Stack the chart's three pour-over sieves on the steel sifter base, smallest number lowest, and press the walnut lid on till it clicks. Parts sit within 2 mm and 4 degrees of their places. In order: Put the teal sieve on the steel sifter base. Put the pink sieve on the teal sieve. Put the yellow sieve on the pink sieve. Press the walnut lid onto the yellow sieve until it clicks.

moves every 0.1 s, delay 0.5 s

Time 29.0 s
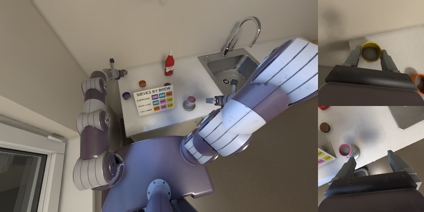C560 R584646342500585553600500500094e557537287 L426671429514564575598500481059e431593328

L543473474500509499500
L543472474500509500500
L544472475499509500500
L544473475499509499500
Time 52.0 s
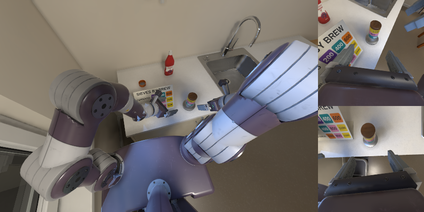C560 R565638332481587546592500539094e545532278 L515644334568556548558499419094e463547282

done
